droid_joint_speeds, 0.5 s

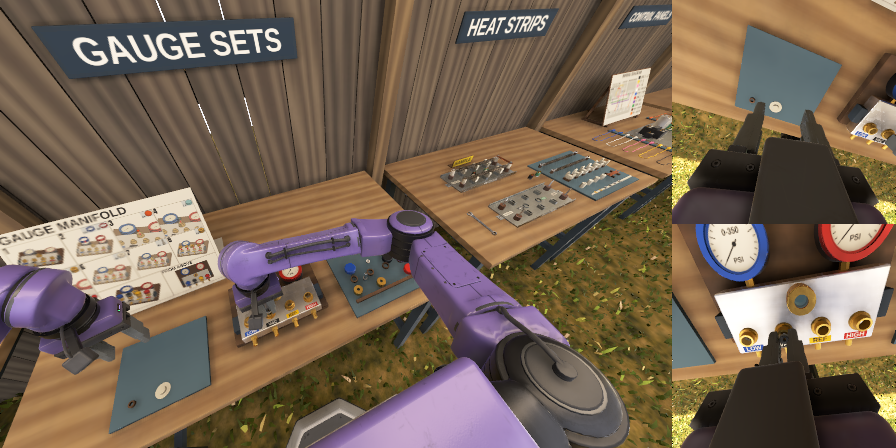R joints 78 16 93 99 -65 -111 116, 419 32 77, 0 0 -100, 6 -100 0, 13. L joints 128 72 50 121 68 99 -155, 427 305 143, 0 0 -100, 19 -98 0, 50. Torso joints 785. Base. Camera 124 -32 644, 64 -28 -72, -40 -92 0

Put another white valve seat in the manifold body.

[-0.02, 0.00, -0.02, -0.01, -0.04, 0.03, -0.02, 0.91, 0.00, 0.00, 0.00, 0.00, 0.00, 0.00, 0.00, 0.47, 0.000, 0.000, 0.000, 0.000]
